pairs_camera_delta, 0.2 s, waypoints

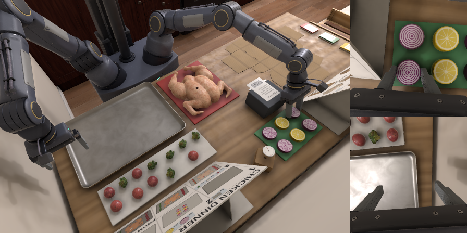R -343 124 661, 7 57 82, -83 49 -28, 110. L 486 -22 851, 26 76 60, -82 50 -28, 51. Base. Camera 742, -7 -57 -82

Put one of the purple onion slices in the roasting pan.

R: position x=+0 y=+0 z=+0 | L: position x=-1 y=-4 z=-5 rotation rx=+0.0 ry=-0.1 rz=+0.0 grip=-3 | base forward=+0 left=+0 turn_left=+0.0
